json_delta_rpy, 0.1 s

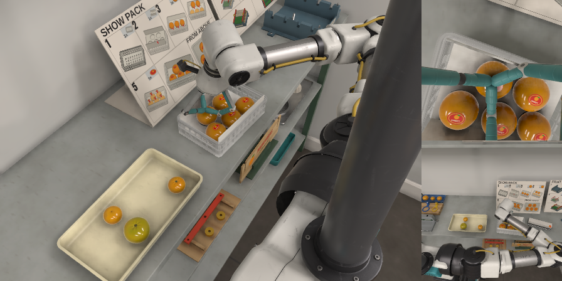R 478 -345 874, 24 -6 -97, -18 -98 2, 0, tips 0 -6 166, 5 3 166, -5 3 165. Base. Camera 15 230 1628, 39 -52 -76, -79 -61 1

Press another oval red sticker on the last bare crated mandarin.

{"arm": {"position": {"x": 0.7, "y": 0.4, "z": -0.2}, "grip": 0.05}}
